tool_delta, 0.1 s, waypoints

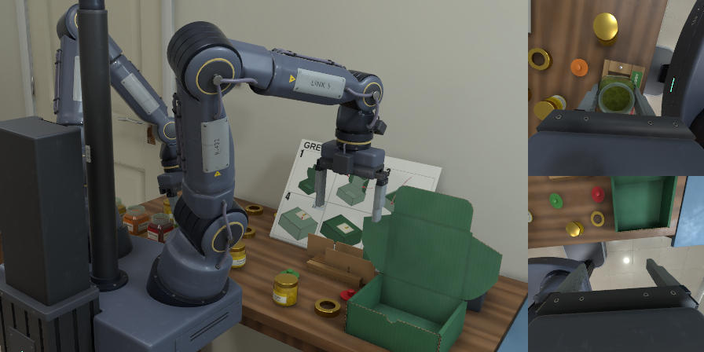R 175 394 1029, 0 100 0, 81 0 -58, 110. L -176 566 1380, 23 97 -13, -49 0 -87, 58. Base. Camera 686, 1 31 95, 100 -4 0

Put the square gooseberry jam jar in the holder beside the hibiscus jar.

R500499500 L495504529497500510488 B501500500
